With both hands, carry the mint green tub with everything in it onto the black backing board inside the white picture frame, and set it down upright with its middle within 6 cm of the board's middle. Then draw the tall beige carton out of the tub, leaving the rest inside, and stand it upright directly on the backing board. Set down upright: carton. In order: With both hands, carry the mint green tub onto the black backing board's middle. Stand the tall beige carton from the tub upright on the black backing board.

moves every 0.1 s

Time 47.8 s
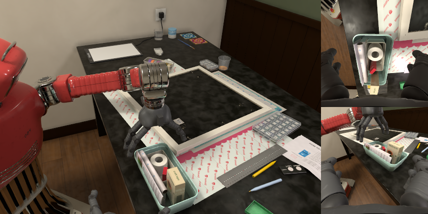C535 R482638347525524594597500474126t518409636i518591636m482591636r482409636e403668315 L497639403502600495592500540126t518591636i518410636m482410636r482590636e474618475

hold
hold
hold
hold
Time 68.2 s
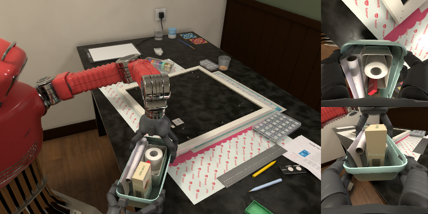C535 R486648364524523594597500475110t518438647i518564647m482559647r482445647e404677323 L496647402498600495597500476108t519560646i518436645m482437646r482559646e472611480

hold
hold
Re496495489
Re492490480
Re491488479
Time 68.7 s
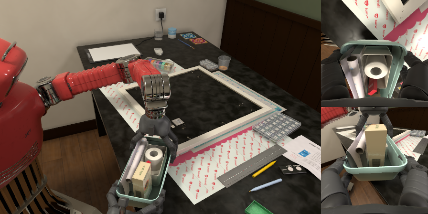C535 R486648364524523594597500475110t518438647i518564647m482559647r482445647e402676319 L496647402498600495597500476108t519560646i518436645m482437646r482559646e472611480

Re491487480
Re492486481
Re492485482
Re493484484
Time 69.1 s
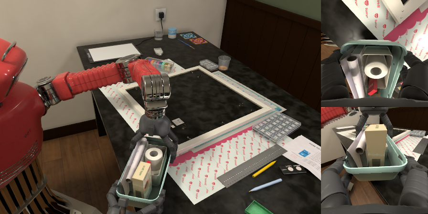C535 R486648364524523594597500475110t518438647i518564647m482559647r482445647e398670310 L496647402498600495597500476108t519560646i518436645m482437646r482559646e472611480

Re493484485
Re494483486
R500498501500500500500e495484488 L500498501
R501497506e499491495 L502497507
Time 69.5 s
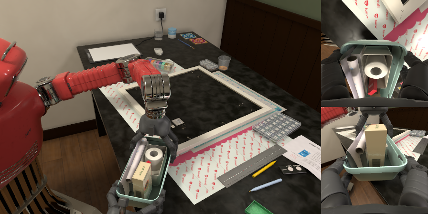C535 R486648364524523594597500475110t518438647i518564647m482559647r482445647e395663304 L496647402498600495597500476108t519560646i518436645m482437646r482559646e472611480

R503496514501501500500e502498501 L504497515500503499500
R505495525501503500500 L509496525500504500500
R507494532500503500500 L512495532500505500500
R510494542500504501500 L516495541501505499500
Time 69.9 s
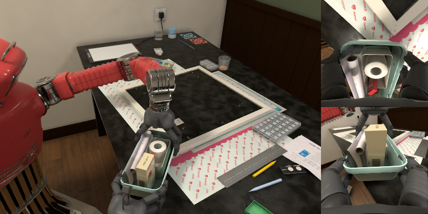C535 R488647372527523594596500472110t518438647i518564647m482559647r482445647e397663306 L499646410498600494596501473108t519560646i518436645m482437646r482559646e472611488

R512494549500505500500 L519494548501506499500e494495534
R512493553501505500500e509500511 L520493551500507499500e491493535
R512492554501506500500e518496517 L520493552500507499500
R513495552500505501500 L520495550501507500500
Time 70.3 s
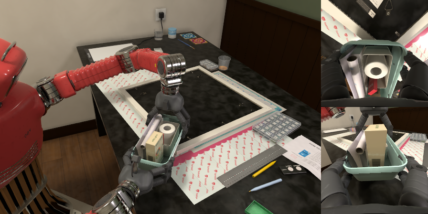C535 R494646396535523591593500464110t518438647i518564647m482559647r482445647e403662312 L509645433498600495594500465108t519560646i518436645m482437646r482559646e469610502

R513495551500505500500 L520495549501506499500
R512495552501506500500 L519496550500507499500
R512496553501506500500e520490525 L520496551500507499500e490497523
R513498553500506500500e520487527 L521498551500507499500e490495520
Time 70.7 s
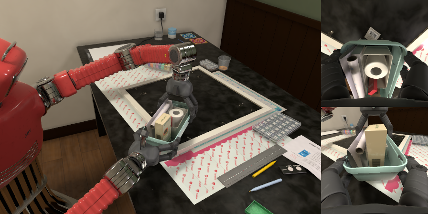C535 R501645419542523588590500456110t518438647i518564647m482559647r482445647e412658322 L518644454497600495590501457108t519560646i518436645m482437646r482559646e465611513

R513498552500505500500e520487530 L520498550500507499500
R513500552501505500500e519488533 L520500549501506499500
R513501552501506500500 L520500549501506499500t499467499i501548500m501550498r501449493
R512500552500506500500 L519500549500507499500
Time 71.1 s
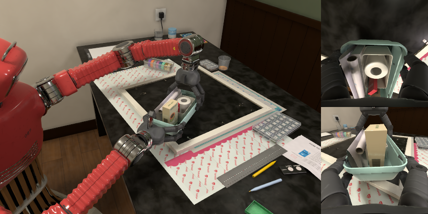C535 R506645439548523584587500450110t518438647i518564647m482559647r482445647e421652336 L526644473497600495587501451108t519560646i518436645m482437646r482559646e463612518

R513501553500506500500 L519502550500507499500
R513502553500506500500 L520502549500507499500
R512502550501505500500e510491547 L519502547500507499500
R511502546501505500500 L517502543501506499500
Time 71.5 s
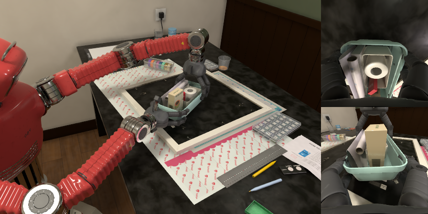C535 R513647464556523579582500442110t518438647i518564647m482559647r482445647e427647357 L536646496496600495582500443107t518560646i518437645m482437646r482559646e463613518

R510504539500504500500 L514503537501505499500
R506507526500503500500e501497529 L510506525500504499500
R503511515e500500516 L506510515500503499500
R501513506e499505507 L502512506
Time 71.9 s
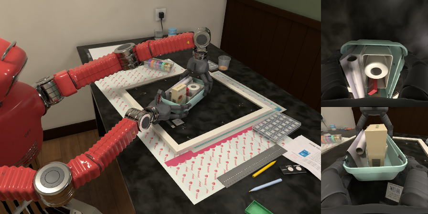C535 R516650477560523577579500439110t518438647i518564647m482559647r482445647e427646370 L541649508496600495580500440107t518560646i518437645m482437646r482559646e465614515

R500511501e499508501 L500511502
R499505499e500505499 L499505500
Re500502498
R499500499
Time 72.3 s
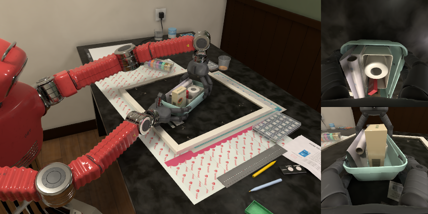C535 R516654478560523577579500439110t518438647i518564647m482559647r482445647e427647371 L541653509496600496579501439107t518560646i518437645m482437645r482559646e465616517

hold
hold
hold
hold
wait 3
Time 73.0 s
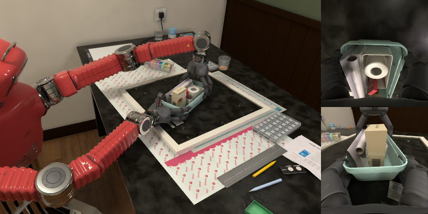C535 R516654478560523577579500438110t518438647i518564647m482559647r482445647e427647371 L541653509496600496579501439107t518560646i518437645m482437646r482559646e465616516

hold
hold
hold
hold
hold
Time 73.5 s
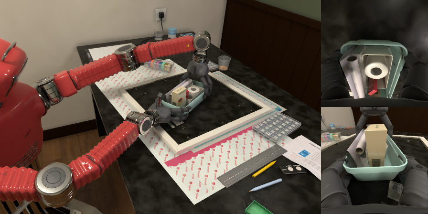C535 R516654478560523577579500438110t518438647i518564647m482559647r482445647e427647371 L541653509496600496579501439107t518560646i518437645m482437646r482559646e465616516

hold
hold
hold
hold
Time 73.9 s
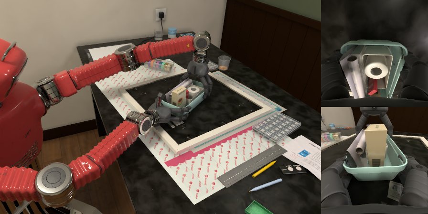C535 R516654478560523577579500438110t518438647i518564647m482559647r482445647e427647371 L541653509496600496579501439107t518560646i518437645m482437645r482559646e465616516

hold
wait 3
Lt500467500i500547501m500548498
hold
hold
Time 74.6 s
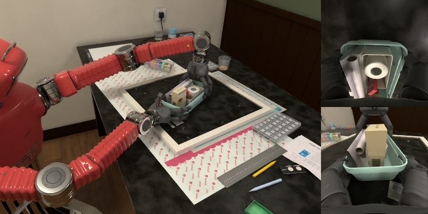C535 R516654478560523577579500438110t518438647i518564647m482559647r482445647e427647371 L541653509496600496579501439107t518560646i518437645m482437645r482559646e465616516

hold
hold
hold
hold
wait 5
